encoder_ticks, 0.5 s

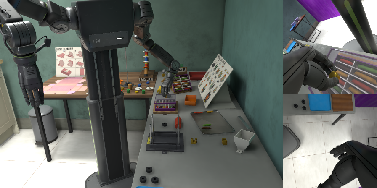R joints -43 129 21 99 119 -68 12, 420 -359 445, -69 -12 -71, 70 13 -71, 81, tips 13 -10 103, 18 89 104, 3 90 105, -11 90 102, -24 88 86. L joints -62 13 38 84 92 -71 -137, -51 395 100, 0 0 -100, -48 88 0, 12, tips 13 -26 105, 20 -49 106, 5 -51 105, -9 -35 47, -18 -35 43. Torso joints 903. Base. Camera 1260 -323 716, -86 36 -37, 40 91 -6
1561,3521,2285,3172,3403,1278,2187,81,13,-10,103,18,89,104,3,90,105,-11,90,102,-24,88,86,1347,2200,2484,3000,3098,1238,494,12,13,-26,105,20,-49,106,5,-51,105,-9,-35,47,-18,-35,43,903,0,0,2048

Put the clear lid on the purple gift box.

1560,3521,2285,3172,3403,1278,2188,81,13,-10,103,18,89,104,3,90,105,-11,90,102,-24,88,86,1364,2204,2473,2973,3089,1243,486,1,15,-42,99,18,-41,103,5,-44,102,-9,-35,47,-18,-35,43,903,0,0,2048
